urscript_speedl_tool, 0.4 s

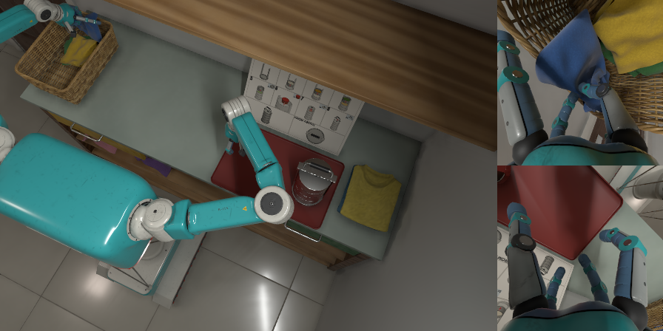R -38 1141 506, 0 100 0, -82 0 57, 80, tips 0 -88 115, 44 0 123, 0 5 122, -45 0 123. L -682 1194 1063, 23 82 52, -20 56 -80, 2, tips 0 6 122, 96 0 109, 0 -9 123, -88 0 115. Base. Camera 1330, 0 94 34, 100 0 0

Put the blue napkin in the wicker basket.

speedl(in_tool([0.000, 0.000, 0.000, 0.00, 0.00, 0.00]), a=5) # right
rq_move(95) # right
set_thumb([0.000, 0.000, 0.003]) # right
set_index([0.000, 0.000, 0.000]) # right
set_middle([0.000, 0.000, 0.000]) # right
set_ring([0.000, 0.000, 0.000]) # right
speedl(in_tool([-0.002, 0.018, 0.007, 0.00, 0.00, 0.00]), a=5) # left
rq_move(255) # left
set_thumb([0.000, 0.000, 0.000]) # left
set_index([0.000, 0.000, 0.000]) # left
set_middle([0.000, 0.000, 0.000]) # left
set_ring([0.000, 0.000, 0.000]) # left
set_base([0.000, 0.000, 0.000])
